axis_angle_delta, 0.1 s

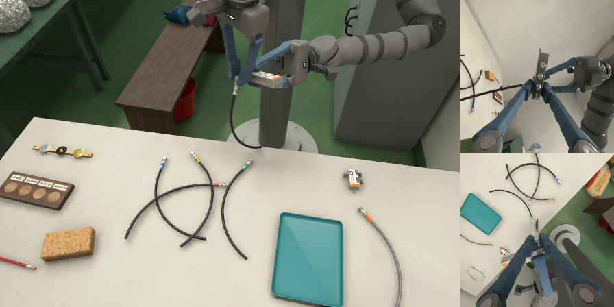R 661 -73 297, 3 -3 -100, -65 -76 0, 10. L 636 -43 283, 73 -64 25, -37 -7 93, 16. Camera 1228 13 753, -61 -13 -78, -16 99 -4

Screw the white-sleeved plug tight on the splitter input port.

right position: 0.0 -0.1 -0.1; rotation: -0.95 0.28 -0.10 0.1; gripper: 0.0
left position: 0.0 0.1 0.2; rotation: 0.68 -0.64 0.36 2.5; gripper: 0.0
